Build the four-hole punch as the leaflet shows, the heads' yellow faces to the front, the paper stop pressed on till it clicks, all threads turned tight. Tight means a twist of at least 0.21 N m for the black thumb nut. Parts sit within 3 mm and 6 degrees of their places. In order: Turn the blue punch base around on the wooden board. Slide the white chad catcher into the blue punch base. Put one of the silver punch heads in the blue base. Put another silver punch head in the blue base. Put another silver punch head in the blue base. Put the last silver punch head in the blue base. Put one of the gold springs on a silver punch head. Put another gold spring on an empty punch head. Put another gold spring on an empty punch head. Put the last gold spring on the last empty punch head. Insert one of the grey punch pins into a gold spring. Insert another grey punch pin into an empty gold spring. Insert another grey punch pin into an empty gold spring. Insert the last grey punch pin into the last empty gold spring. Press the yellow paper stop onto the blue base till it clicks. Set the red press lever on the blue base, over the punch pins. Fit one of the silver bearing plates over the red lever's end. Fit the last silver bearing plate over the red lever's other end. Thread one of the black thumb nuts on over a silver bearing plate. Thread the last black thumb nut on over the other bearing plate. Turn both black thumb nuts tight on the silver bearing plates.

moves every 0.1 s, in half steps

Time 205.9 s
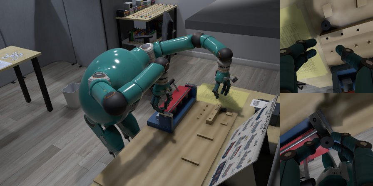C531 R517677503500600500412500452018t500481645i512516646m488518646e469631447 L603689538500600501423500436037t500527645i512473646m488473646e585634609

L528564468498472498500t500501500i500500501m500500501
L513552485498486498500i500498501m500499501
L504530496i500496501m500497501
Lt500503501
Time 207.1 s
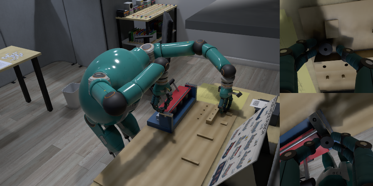C531 R517677503500600500412500452018t500481645i512516646m488518646e469631447 L607708533501600500432500426037t500528645i512473647m488473647e585642604

hold
hold
Lt500492500i500509500m500509500
Lt500488500i500513500m500512500
Lt500488500i500513500m500512500
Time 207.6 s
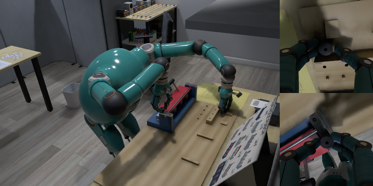C531 R517677503500600500412500452018t500481645i512516646m488518646e469631447 L607708533501600500432500426026t500522646i512479647m488479647e585642605

Lt500498499i500503499m500502499
Lt500496498i500504498m500503498
Lt500491496i500506497m500505497
Lt500490496i500507497m500507498
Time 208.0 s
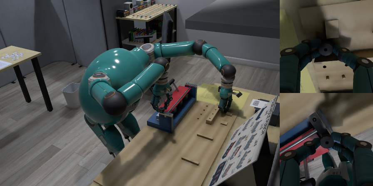C531 R517677503500600500412500452018t500481645i512516646m488518646e469631447 L607708533501600500432500426020t500520645i512482647m488482646e585642605

Lt500490497
L500484500i500507497
L498456500500498500500
L498426502500494500500i500508498
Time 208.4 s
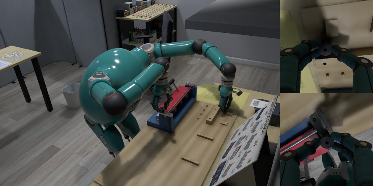C531 R517677503500600500412500452018t500481645i512516646m488518646e469631447 L607704533501600500433500426019t500519645i512482646m488482646e585640605

L494408504500490500500
L491400509500478500500
L483400513500466502500
L475410520500450502500
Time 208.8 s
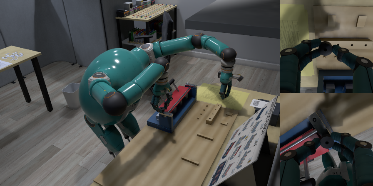C531 R517677503500600500412500452018t500481645i512516646m488518646e469631447 L605683535500600500445500416019t500519645i512482647m488482646e584631607

L468430526500436500500
L464454529502430500500e492466531
L464474529500428502500e492470535
L464488529500426502500
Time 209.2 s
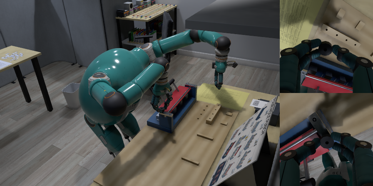C531 R517677503500600500412500452018t500481645i512516646m488518646e469631447 L598672541500600500491500400019t500519645i512482647m488482646e582624613

L464496529500424502500
L464502529502426502500
L464500531500426502500
L462500529500426500500
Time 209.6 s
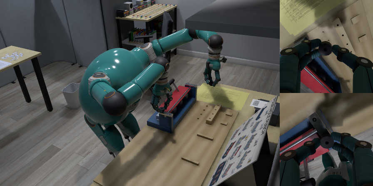C531 R517678503500600500412500452018t500481645i512516646m488518646e469631447 L590671547500600500545500411019t500519645i512482647m488482646e581621621

L464500529500426500500
L464500529500426502500
L464500529500426502500e490486533
L464502529500426502500e488482529
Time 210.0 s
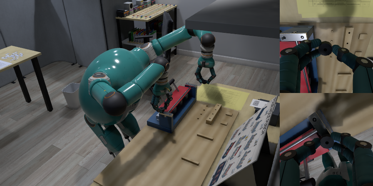C531 R517678503500600500412500452018t500481645i512516646m488518646e469631447 L582671554500600500585500447019t500519645i512482647m488482646e580619628

L464500529500426500500
L464500531502426502500
L464500529500426502500
L464500529500426500500
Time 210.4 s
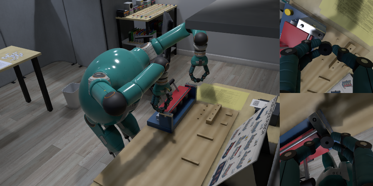C531 R517678503500600500412500452018t500481645i512516646m488518646e469631447 L574671560500600500600500499019t500519645i512482647m488482646e578617635

L464500529500426500500
L464502529500426502500
L464502529500426502500e486488527
L468506526502434502500
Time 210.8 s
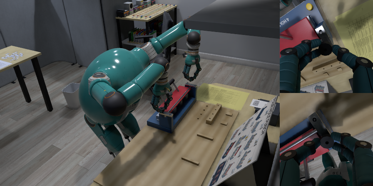C531 R517677503500600500412500452018t500481645i512516646m488518646e469631447 L567671566500600500586500551019t500519645i512482647m488482646e575615641

L474514522502446500500
Rt500509496i500496499m500493498 L483518513500464500500
hold
hold
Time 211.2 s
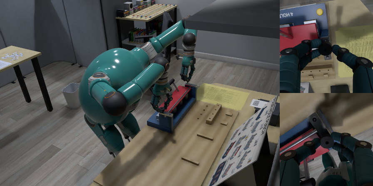C531 R517678503500600500412500452018t500482645i512516646m488518646e469631447 L563674569500600500569500572019t500519645i512482647m488482646e574615643

hold
L498502500
L498506500
L498510500
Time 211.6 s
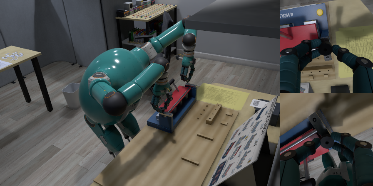C531 R517678503500600500412500452018t500482644i512516646m488518646e469631447 L563675569500600500569500572019t500519645i512482647m488482646e574615643

L500510500
L500510498
L500512498
L500512500
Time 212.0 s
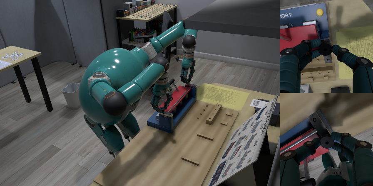C531 R517678503500600500412500452018t500482644i512516646m488518646e469631447 L562677569500600500569500572019t500519645i512482647m488482646e575616643

L500510500
L500508500
L500500500
hold
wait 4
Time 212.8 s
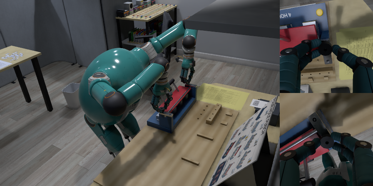C531 R517678503500600500412500452018t500482644i512516646m488518646e469631447 L562678569500600500569500572019t500519645i512482647m488482646e575616643

R500500498500544500500 L500500498500544500500
R500500498500586500500 L502500498500592500500
R500500498500604500500e492482503 L502500498500612500500
R500500498500606500500 L502500498500612500500
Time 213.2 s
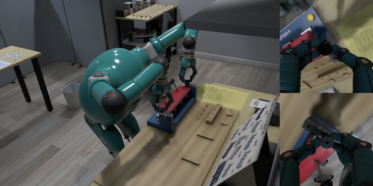C531 R517678503500600500400500499018t500482644i512516646m488518646e468629447 L563678569499600500596501527019t500519645i512482647m488483646e576618643

R500500498500606500500 L502500498500612500500e502502498
R500500498500606500500 L502500498500612500500
R498500498498606500500e492482503 L500500498500612498500
R498500498498604500500 L500502498498612498500
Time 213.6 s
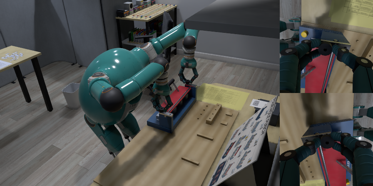C531 R517678503500600500429500570018t500482644i512516646m488518646e467626448 L563678569500600500585500448019t500518645i512482647m488482646e577619642

R498500498500606500500e490480505 L500500498498612500500
R498500498500606500500 L500500498500614500500
R498500498500606500500 L500502498500614500500e504506496
R498500498500606500500 L500500498500614500500
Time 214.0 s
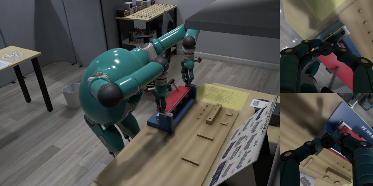C531 R517678503500600501498499600018t500482644i512516646m488518646e465622449 L562678568499600500519500402019t500519645i512482647m488482646e578621642

R498500500500606500500e492482505 L498500498500612500500
R498500500498606500500 L498502498500612498500
R498500500498606500500 L498502500498612500500
R498500500500606500500e494482506 L500500500500614500500e502506500
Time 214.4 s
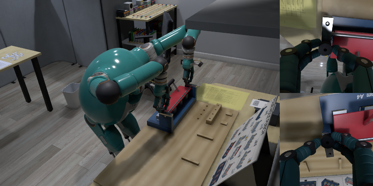C531 R517678503500600500569500572018t500482644i512517646m488518646e464619450 L562678568500600500441500419019t500519645i512482647m488482646e579624641

R500500500500606500500 L500500500500614500500
R500500500500606500500 L498500500500612500500
R500500500500606500500e497482508 L500502500500612500500e502508500
R500500500500606500500 L500502500500614500500
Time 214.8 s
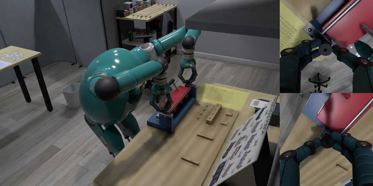C531 R517678503500600500600500503018t500482644i512517646m488518646e463615451 L562678569500600500401500489019t500519645i512483647m488483646e579625641

R500500500500606500500 L500500500500612500500
R502500500500606502500e499480510 L500502500500612500500
R502500500500606502500 L500502500500614500500
R500500500498606500500 L502500502500614500500e500504502
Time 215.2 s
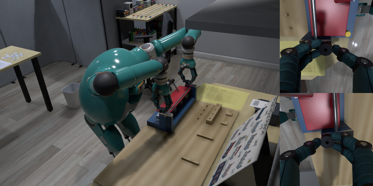C531 R517678504500600501573501432018t500482644i512516646m488518646e462611453 L562678569500600500425500566019t500519645i512483647m488483646e580628641

R502500500500606500500 L502500500500612500500
R502500500500604500500e497482510 L502500500500604500500
R502500500500606500500 L502502500500568500500
R502500500500598500500
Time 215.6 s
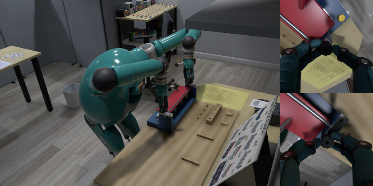C531 R517678504500600500504500400018t500482644i512516646m488518646e462607455 L562678569500600500485500599019t500519645i512483647m488483646e580629641

R500500498500562500500
R500500498500524500500 L500500500500500500500
R500500500
hold
Rt500506498i500497499m500494498 Lt500493497i500506498m500504499
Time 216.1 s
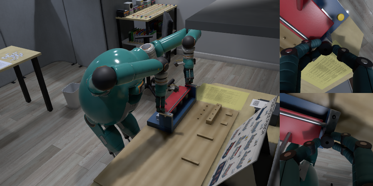C531 R517678504500600500476500403019t500482644i512516646m488518646e462607455 L562678569500600500487500599019t500519645i512482647m488483646e580629641

Rt500502500i500499500m500498500 Lt500498499i500502499m500501499
Rt500499500i500501500m500501500 Lt500501500i500499500m500499500
Rt500498500i500502500m500502500 Lt500502500i500498500m500498500
Rt500497500i500504500m500503500 Lt500503500i500497500m500497500
Rm500503500 Lt500504500i500496500m500496500
hold
Rt500499500i500504500m500502500 Li500497500m500497500
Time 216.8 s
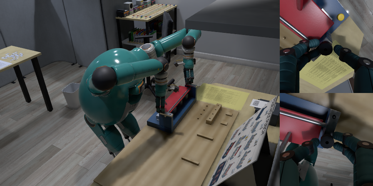C531 R517678504500600500476500403026t500478645i512520646m488522646e462607455 L562678569500600500487500599028t500524645i512478647m488479646e580629641

Rt500498500
R500500498m500501500 L500500498
R498498496500492500500m500501500 L502502496500492500500
R498498496500454500500e500504498 L502502496500454500500
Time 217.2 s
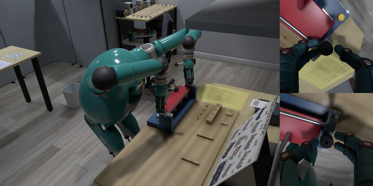C531 R517678503500600500479500402030t500476645i512523646m488523646e461607455 L562678569500600500485500599031t500524645i512477647m488477646e581629641

R500500500500414500500t500499501 L500500498500412500500
R500502500500394500500 L500498500500392500500
R500500500500388500500e505516492 L500500500500388500500e494488502
R500500500500388500500 L500500500500386500500
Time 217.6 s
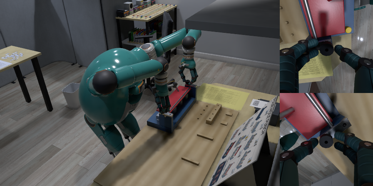C531 R517678503500600500548500412031t500475646i512523646m488523647e462610453 L562678569500600500423500564031t500524645i512476647m488477646e580627641

R500500500500388500500 L500500500500386500500
R500500500500388502500e506516494 L500500500500386500500e496486502
R500500500500388500500 L500500500500388500500
R500500500502388500500 L500500500500388500500
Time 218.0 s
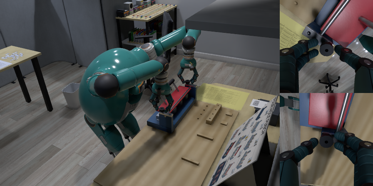C531 R517678503500600500597500476031t500475646i512523646m488523647e463614452 L562678569500600500401500486031t500524645i512476647m488477646e579625641

R500500500502390500500e504516494 L500500500500388500500
R502500498500388500500 L500500500500386500500
R500500500500388500500 L500500500500386500500e494486504
R500502500500388500500 L500500500500386500500
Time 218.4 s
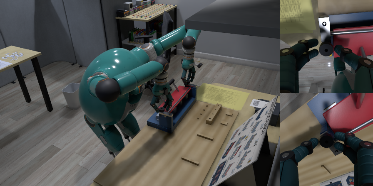C531 R517678503500600500584500554031t500475646i512523646m488523647e464618450 L562678569500600500444500417031t500524645i512476647m488477646e578623641

R500500500500388500500e506514496 L500500500500386500500
R500500500500388500500 L500500500500386500500
R500500500500388500500 L500500500500388500500
R500500500500388500500e504514496 L500500500500388500500
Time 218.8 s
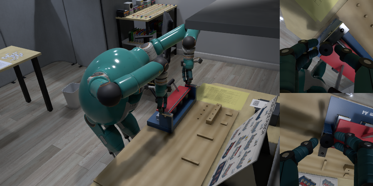C531 R517678503500600500517500599031t500475646i512523646m488523647e465621449 L562678569500600500524500403031t500524645i512476647m488477646e578621642

R500500500500388500500 L500500500500388500500e494488502
R500500502500388500500 L500500500500386500500
R500500502500388500500 L500500500500386500500
R500500500500388500500 L500500500500386500500
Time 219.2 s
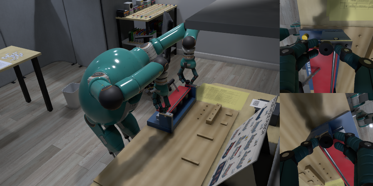C531 R517678503500600500439500579031t500475646i512523646m488523647e467625448 L562678569500600500588500452031t500524645i512476647m488477646e577620642

R500500498500388500500e506514498 L500500500500386500500e494488500
R500500498500388500500 L500500500500386500500
R500500500500388500500 L500500500500386500500
R500502502500388500500e508516497 L500500500500386500500e494488500
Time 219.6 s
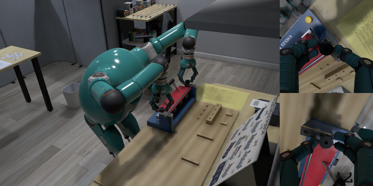C531 R517677503500600500400500509031t500475646i512523646m488523647e468629447 L562678569500600500594500533031t500524645i512476647m488477646e576618642

R500502500500396500500 L500500500500394500500
R500500500500434500500 L498500500500434502500
R500500500500474500500 L500500502500476502500
L500500502500496500500
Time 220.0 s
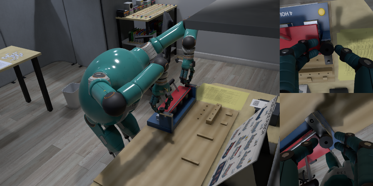C531 R517678503500600500409500460031t500475646i512523646m488523647e469631447 L562678569500600500566500575031t500524645i512476647m488477646e575616642

L500500500
hold
Rt500505500i500496500m500496500 Lt500496500i500505500m500504500
Rt500512500i500489500m500489500 Lt500489500i500512500m500511500
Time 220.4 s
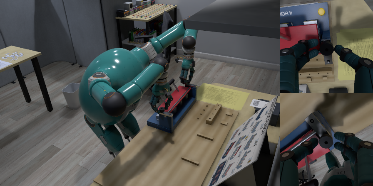C531 R517678503500600500408500460030t500476646i512523646m488523647e469631447 L562678569500600500566500575030t500524645i512477647m488477646e575616642

Rt500504499i500498500m500498500 Lt500497499i500503499m500502500
Rt500506498i500496499m500496499 Lt500494498i500504498m500503499
Rt500508496i500496498m500496498 Lt500492496i500505497m500503498
Rm500495498 Li500505498
